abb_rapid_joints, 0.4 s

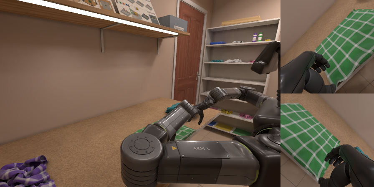R joints 101 57 -84 136 60 -80 70, 437 -163 77, 3 1 -100, 98 18 3, 45, tips 15 17 125, 21 77 126, 4 77 125, -13 77 122, -27 80 110. L joints 101 52 -84 135 59 -83 74, 436 139 76, 3 -1 -100, -99 17 -3, 45, tips 15 -17 125, 21 -77 125, 4 -77 125, -12 -77 122, -27 -80 109. Torso joints 183. Base. Camera 77 659 468, 71 -67 -24, -69 -73 0
T_ROB_R: MoveAbsJ [101.3,57.5,-84.0,135.5,60.1,-80.0,69.7], vmax, fine, tool0;
T_ROB_R: g_MoveTo 45.3;
T_ROB_R: Set_thumb [14.7,16.9,124.5];
T_ROB_R: Set_index [21.1,77.3,125.7];
T_ROB_R: Set_middle [3.7,77.3,125.4];
T_ROB_R: Set_ring [-12.5,77.5,122.1];
T_ROB_R: Set_little [-27.5,79.9,109.5];
T_ROB_L: MoveAbsJ [100.8,52.2,-83.6,135.1,58.8,-83.5,74.2], vmax, fine, tool0;
T_ROB_L: g_MoveTo 45.3;
T_ROB_L: Set_thumb [14.7,-16.9,124.6];
T_ROB_L: Set_index [21.3,-77.4,125.3];
T_ROB_L: Set_middle [4.0,-77.1,125.4];
T_ROB_L: Set_ring [-12.5,-77.4,121.8];
T_ROB_L: Set_little [-27.5,-79.7,109.4];
Set_torso [182.9];
Set_base [0.0,0.0,0.0];

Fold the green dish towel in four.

T_ROB_R: MoveAbsJ [101.3,57.3,-84.0,135.4,60.2,-80.0,69.6], vmax, fine, tool0;
T_ROB_R: g_MoveTo 46.9;
T_ROB_R: Set_thumb [14.8,16.0,124.5];
T_ROB_R: Set_index [21.0,77.9,125.6];
T_ROB_R: Set_middle [3.8,77.9,125.3];
T_ROB_R: Set_ring [-12.5,78.2,122.1];
T_ROB_R: Set_little [-27.5,80.4,109.5];
T_ROB_L: MoveAbsJ [100.8,52.3,-83.5,135.0,59.0,-83.4,74.0], vmax, fine, tool0;
T_ROB_L: g_MoveTo 46.7;
T_ROB_L: Set_thumb [14.8,-16.0,124.6];
T_ROB_L: Set_index [21.2,-77.9,125.3];
T_ROB_L: Set_middle [4.0,-77.6,125.3];
T_ROB_L: Set_ring [-12.4,-78.1,121.8];
T_ROB_L: Set_little [-27.4,-80.2,109.3];
Set_base [1.8,1.6,0.0];
